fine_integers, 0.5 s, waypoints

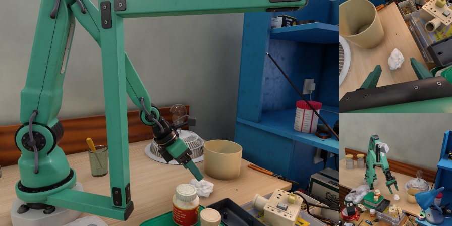R 183 -352 81, 27 -51 -82, -82 -56 8, 79. Camera -397 -440 396, 94 26 -23, 27 -96 0
18340,-35180,8119,24059,-12348,6958,7939

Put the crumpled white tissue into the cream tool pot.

19503,-37672,2474,24051,-12341,6945,7939
